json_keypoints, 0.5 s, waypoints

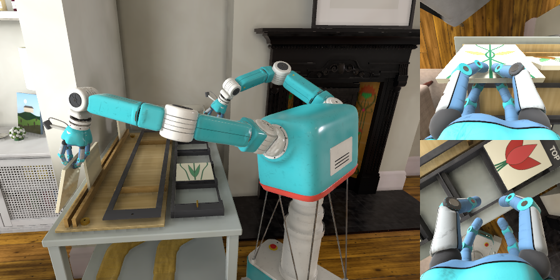R 553 70 152, 48 20 -85, -28 -89 -37, 42, tips 0 -27 123, 27 0 123, 0 28 123, -27 0 123. L 426 778 188, 19 25 -95, 97 11 22, 12, tips 0 12 123, 12 0 122, 0 -13 123, -13 0 123. Base. Camera -424 978 562, 68 -63 -36, -68 -73 0
{"right": {"points": [495.5, 45.6, 254.6, 562.0, 97.2, 163.7, 544.8, 42.6, 141.0], "thumb": [0.0, -27.4, 122.9], "index": [27.3, 0.0, 122.8], "middle": [0.0, 27.6, 123.0], "ring": [-27.3, 0.0, 122.8]}, "left": {"points": [403.0, 748.4, 302.1, 441.5, 779.8, 191.7, 410.5, 776.4, 184.6], "thumb": [0.0, 12.1, 122.5], "index": [12.3, 0.0, 122.2], "middle": [0.0, -13.3, 122.7], "ring": [-13.3, 0.0, 123.2]}, "base": [0.0, 0.0, 0.000]}

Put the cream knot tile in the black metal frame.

{"right": {"points": [495.0, 45.2, 254.5, 561.8, 97.1, 163.8, 544.5, 42.0, 140.8], "thumb": [0.0, -27.1, 123.0], "index": [27.7, 0.0, 122.9], "middle": [0.0, 27.9, 123.1], "ring": [-27.8, 0.0, 122.8]}, "left": {"points": [352.5, 680.5, 328.0, 385.9, 712.6, 216.9, 366.6, 710.5, 212.3], "thumb": [0.0, -2.5, 113.9], "index": [-5.7, 1.0, 111.2], "middle": [0.0, 6.4, 110.2], "ring": [7.7, 1.0, 110.2]}, "base": [-0.1, 0.0, 0.000]}
